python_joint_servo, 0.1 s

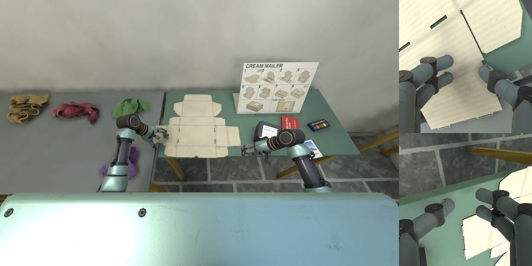R joints -12 31 113 54 -88 -75, 377 -252 49, 8 42 -90, 2 90 43, 25, tips 0 -22 144, 12 20 146, -12 20 146. L joints 4 12 99 35 -95 -28, 462 208 31, 10 -39 -92, -81 50 -30, 29, tips 0 24 146, 12 -22 147, -12 -22 147. Torso joints 766. Base. Head 0 60. Camera 119 0 711, 50 0 -87, 0 -100 0
right.servo_j([-0.202, 0.534, 1.977, 0.937, -1.540, -1.308])
right.gripper.move(0.025)
right.move_thumb(0.000, -0.022, 0.144)
right.move_index(0.012, 0.020, 0.146)
right.move_middle(-0.012, 0.020, 0.146)
left.servo_j([0.072, 0.206, 1.726, 0.608, -1.660, -0.497])
left.gripper.move(0.029)
left.move_thumb(0.000, 0.024, 0.146)
left.move_index(0.012, -0.022, 0.147)
left.move_middle(-0.012, -0.022, 0.147)
torso.move(0.766)
base.move(0.000, 0.000, 0.000)
head.move(0.000, 1.047)

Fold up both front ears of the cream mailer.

right.servo_j([-0.173, 0.449, 1.962, 0.906, -1.561, -1.339])
right.gripper.move(0.030)
right.move_thumb(0.000, -0.024, 0.146)
right.move_index(0.012, 0.023, 0.147)
right.move_middle(-0.012, 0.023, 0.147)
left.servo_j([0.032, 0.232, 1.759, 0.684, -1.640, -0.732])
left.gripper.move(0.030)
left.move_index(0.012, -0.023, 0.147)
left.move_middle(-0.012, -0.023, 0.147)
head.move(0.000, 1.046)
